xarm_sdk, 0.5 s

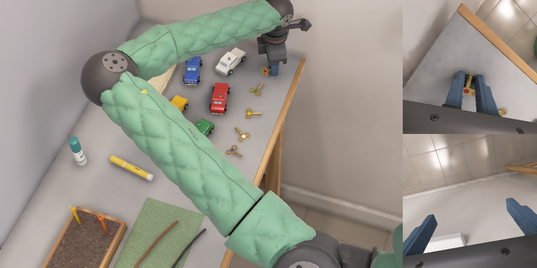R 636 84 1049, 0 0 -100, 0 100 0, 110. L 709 506 832, 0 0 -100, -89 -45 0, 18. Camera -410 193 2146, 52 26 -81, 36 -93 -7
right.set_servo_cartesian([636.1, 83.8, 1049.5, -179.9, -0.1, -180.0])
right.set_gripper_position(850)
left.set_servo_cartesian([708.7, 506.1, 832.0, 180.0, 0.0, -63.3])
left.set_gripper_position(137)

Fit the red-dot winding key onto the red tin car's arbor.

right.set_servo_cartesian([636.5, 83.3, 1049.2, -179.9, -0.1, -180.0])
left.set_servo_cartesian([708.0, 508.6, 838.0, 179.8, -9.2, -63.8])
left.set_gripper_position(253)
